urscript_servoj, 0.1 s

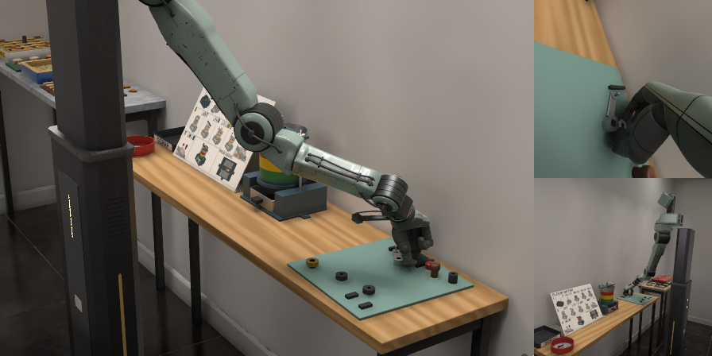R joints 49 29 45 41 -63 -106, 562 -376 9, 15 -21 -97, 81 59 0, 7, tips 22 36 129, 24 72 131, 8 53 90, -14 49 80. Torso joints 766. Base. Camera -798 -1855 966, 50 79 -35, 85 -53 0
servoj([0.8587, 0.5123, 0.7784, 0.7164, -1.0943, -1.8566])
rq_move(239)
set_thumb([0.022, 0.036, 0.129])
set_index([0.024, 0.072, 0.131])
set_middle([0.008, 0.053, 0.090])
set_ring([-0.014, 0.049, 0.080])
set_torso([0.766])
set_base([0.000, 0.000, 0.0000])

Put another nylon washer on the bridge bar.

servoj([0.8589, 0.5131, 0.7724, 0.7155, -1.0912, -1.8596])
rq_move(247)
set_thumb([0.023, 0.040, 0.127])
set_index([0.024, 0.069, 0.129])
set_middle([0.008, 0.052, 0.087])
set_ring([-0.014, 0.049, 0.077])
set_base([0.000, 0.000, -0.0002])
